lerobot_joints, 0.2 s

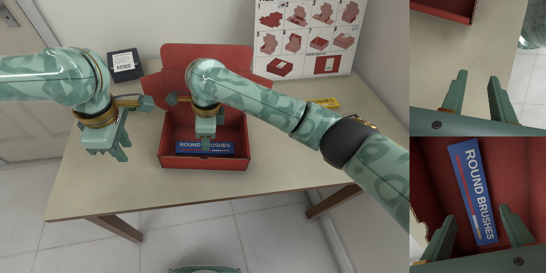R joints 68 8 -69 83 101 -124 22, 487 -3 70, 0 0 -100, 100 -2 0, 58. L joints 98 50 -98 126 116 -100 17, 398 188 146, 0 -1 -100, -100 0 0, 29. Torso joints 289. Base. Head 0 55. Camera 158 0 543, 57 0 -82, 0 -100 0
{"right_j1.pos": 68.2, "right_j2.pos": 7.7, "right_j3.pos": -69.5, "right_j4.pos": 83.3, "right_j5.pos": 100.5, "right_j6.pos": -124.5, "right_j7.pos": 21.8, "right_grip.pos": 53, "left_j1.pos": 98.3, "left_j2.pos": 49.6, "left_j3.pos": -97.6, "left_j4.pos": 125.6, "left_j5.pos": 115.6, "left_j6.pos": -99.7, "left_j7.pos": 16.6, "left_grip.pos": 26, "t1.pos": 288.7, "forward.pos": 0.0, "left.pos": 0.0, "turn_left.pos": 0.0, "pan.pos": 0.0, "tilt.pos": 54.9}

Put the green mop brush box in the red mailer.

{"right_j1.pos": 71.9, "right_j2.pos": 14.1, "right_j3.pos": -69.0, "right_j4.pos": 92.2, "right_j5.pos": 110.3, "right_j6.pos": -129.9, "right_j7.pos": 27.5, "right_grip.pos": 53, "left_j1.pos": 97.0, "left_j2.pos": 54.2, "left_j3.pos": -95.5, "left_j4.pos": 116.9, "left_j5.pos": 116.7, "left_j6.pos": -100.5, "left_j7.pos": 3.2, "left_grip.pos": 28, "t1.pos": 289.1, "forward.pos": 0.0, "left.pos": -0.1, "turn_left.pos": 0.0, "pan.pos": 0.2, "tilt.pos": 55.0}
